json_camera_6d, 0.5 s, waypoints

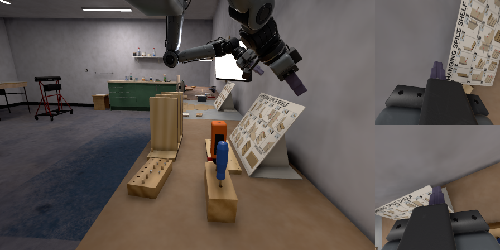R 324 -102 530, 70 67 27, -19 54 -82, 0. L 357 -257 893, 64 73 -25, -70 68 21, 0. Base. Camera 1227, 2 -96 -28
{"right": {"position": [0.324, -0.102, 0.530], "rotation": [0.691, -0.520, -0.502, -0.194, 0.535, -0.822], "gripper": 0.000}, "left": {"position": [0.357, -0.257, 0.893], "rotation": [-0.320, -0.042, -0.947, -0.699, 0.685, 0.206], "gripper": 0.000}, "base": [0.000, 0.000, 0.000]}

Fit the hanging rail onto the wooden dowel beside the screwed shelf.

{"right": {"position": [0.323, -0.103, 0.529], "rotation": [0.692, -0.520, -0.501, -0.194, 0.535, -0.822], "gripper": 0.000}, "left": {"position": [0.356, -0.257, 0.892], "rotation": [-0.317, -0.044, -0.947, -0.706, 0.678, 0.205], "gripper": 0.000}, "base": [0.028, 0.015, -0.034]}
